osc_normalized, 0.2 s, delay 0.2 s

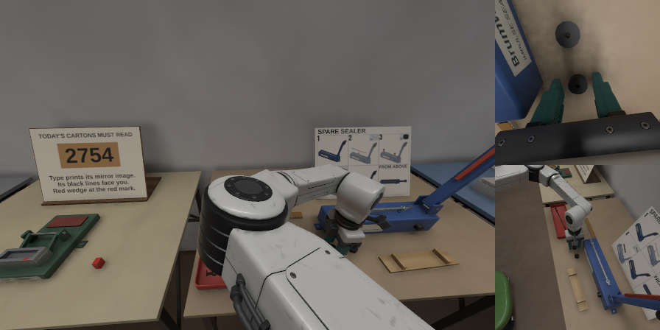R 773 -129 21, 0 0 -100, -99 11 0, 42. Base. Camera 530 180 510, 83 -14 -54, -17 -99 0

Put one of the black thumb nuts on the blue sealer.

[0.003, 0.008, 0.008, 0.000, 0.000, 0.000, 0.96, 0.000, 0.000, 0.000]
